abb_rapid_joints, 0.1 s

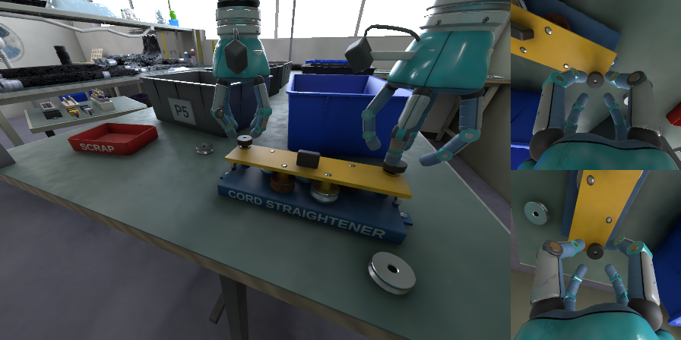R joints 84 33 -71 96 86 -90 103, 444 -62 101, 0 1 -100, 91 -41 0, 46, tips 0 -30 123, 29 0 123, 0 30 123, -29 0 123. L joints 79 51 -69 107 -93 89 -131, 446 168 99, 1 -1 -100, -93 37 -1, 38, tips 0 26 123, 25 0 123, 0 -26 123, -25 0 123. Torso joints 361. Base. Head 22 32. Camera 161 33 212, 78 31 -54, 37 -93 0
T_ROB_R: MoveAbsJ [84.4,33.4,-70.8,96.3,86.3,-90.1,103.2], vmax, fine, tool0;
T_ROB_R: g_MoveTo 45.7;
T_ROB_R: Set_thumb [0.0,-29.6,123.1];
T_ROB_R: Set_index [29.1,0.0,123.2];
T_ROB_R: Set_middle [0.0,29.5,123.0];
T_ROB_R: Set_ring [-29.4,0.0,123.0];
T_ROB_L: MoveAbsJ [78.6,50.8,-68.8,106.8,-92.9,88.6,-130.5], vmax, fine, tool0;
T_ROB_L: g_MoveTo 38.2;
T_ROB_L: Set_thumb [0.0,26.0,122.7];
T_ROB_L: Set_index [25.4,0.0,123.0];
T_ROB_L: Set_middle [0.0,-25.6,123.0];
T_ROB_L: Set_ring [-25.4,0.0,123.0];
Set_torso [360.7];
Set_base [0.0,0.0,0.0];
Set_head [21.7,32.4];

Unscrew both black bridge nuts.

T_ROB_R: MoveAbsJ [84.0,33.5,-72.5,96.3,85.7,-88.4,107.3], vmax, fine, tool0;
T_ROB_R: Set_thumb [0.0,-29.2,123.2];
T_ROB_R: Set_index [28.7,0.0,123.2];
T_ROB_R: Set_middle [0.0,29.0,123.0];
T_ROB_R: Set_ring [-29.1,0.0,122.9];
T_ROB_L: MoveAbsJ [77.8,50.2,-69.7,106.7,-94.3,87.7,-134.5], vmax, fine, tool0;
T_ROB_L: g_MoveTo 38.4;
T_ROB_L: Set_thumb [0.0,26.1,122.7];
T_ROB_L: Set_index [25.7,0.0,123.1];
T_ROB_L: Set_middle [0.0,-25.9,123.1];
T_ROB_L: Set_ring [-25.7,0.0,123.1];
Set_torso [359.9];
Set_base [-0.1,0.0,0.0];
